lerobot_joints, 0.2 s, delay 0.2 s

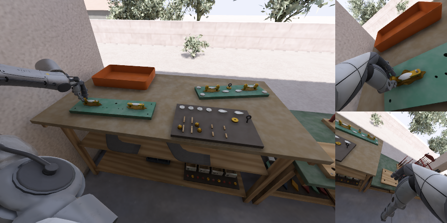R joints 15 136 -14 127 109 -37 36, 501 -450 255, 0 0 -100, 100 0 0, 104, tips 9 -10 133, 25 112 135, 7 113 135, -11 113 131. L joints 48 116 -81 100 78 -28 50, 452 782 63, -1 0 -100, -82 -57 0, 11, tips 16 -37 134, 25 -65 135, 6 -64 135, -11 -46 60. Torso joints 572. Base. Head 29 39. Camera 126 43 482, 68 38 -63, 49 -87 0
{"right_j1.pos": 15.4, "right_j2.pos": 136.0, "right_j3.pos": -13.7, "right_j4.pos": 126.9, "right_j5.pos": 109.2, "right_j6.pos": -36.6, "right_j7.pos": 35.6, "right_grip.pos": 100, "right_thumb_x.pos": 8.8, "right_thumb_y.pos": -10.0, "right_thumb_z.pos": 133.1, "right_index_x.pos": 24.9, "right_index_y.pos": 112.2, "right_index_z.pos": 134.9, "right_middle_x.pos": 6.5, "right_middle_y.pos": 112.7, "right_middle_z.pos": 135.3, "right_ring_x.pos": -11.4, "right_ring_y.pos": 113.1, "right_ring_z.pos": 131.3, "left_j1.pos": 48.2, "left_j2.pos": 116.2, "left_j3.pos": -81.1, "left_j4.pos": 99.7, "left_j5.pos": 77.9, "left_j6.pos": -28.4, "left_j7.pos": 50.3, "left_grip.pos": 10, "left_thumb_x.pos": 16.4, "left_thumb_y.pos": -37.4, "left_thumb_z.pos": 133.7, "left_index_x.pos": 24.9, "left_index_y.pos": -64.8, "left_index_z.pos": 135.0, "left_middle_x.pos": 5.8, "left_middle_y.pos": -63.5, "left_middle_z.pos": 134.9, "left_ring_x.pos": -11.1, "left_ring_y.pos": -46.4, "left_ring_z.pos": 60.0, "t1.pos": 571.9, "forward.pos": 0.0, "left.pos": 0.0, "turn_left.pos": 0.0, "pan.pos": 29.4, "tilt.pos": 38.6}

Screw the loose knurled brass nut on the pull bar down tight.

{"right_j1.pos": 15.3, "right_j2.pos": 136.0, "right_j3.pos": -13.5, "right_j4.pos": 126.8, "right_j5.pos": 109.2, "right_j6.pos": -36.6, "right_j7.pos": 35.7, "right_grip.pos": 100, "right_thumb_x.pos": 8.8, "right_thumb_y.pos": -9.9, "right_thumb_z.pos": 133.1, "right_index_x.pos": 24.9, "right_index_y.pos": 112.2, "right_index_z.pos": 134.9, "right_middle_x.pos": 6.5, "right_middle_y.pos": 112.7, "right_middle_z.pos": 135.4, "right_ring_x.pos": -11.4, "right_ring_y.pos": 113.1, "right_ring_z.pos": 131.4, "left_j1.pos": 50.7, "left_j2.pos": 115.6, "left_j3.pos": -80.7, "left_j4.pos": 94.7, "left_j5.pos": 103.3, "left_j6.pos": -26.5, "left_j7.pos": 13.3, "left_grip.pos": 0, "left_thumb_x.pos": 18.4, "left_thumb_y.pos": -65.4, "left_thumb_z.pos": 121.7, "left_index_x.pos": 22.9, "left_index_y.pos": -49.8, "left_index_z.pos": 130.0, "left_middle_x.pos": 5.8, "left_middle_y.pos": -49.5, "left_middle_z.pos": 128.0, "left_ring_x.pos": -11.0, "left_ring_y.pos": -46.5, "left_ring_z.pos": 59.8, "t1.pos": 571.8, "forward.pos": 0.0, "left.pos": -0.1, "turn_left.pos": 0.0, "pan.pos": 29.3, "tilt.pos": 38.7}
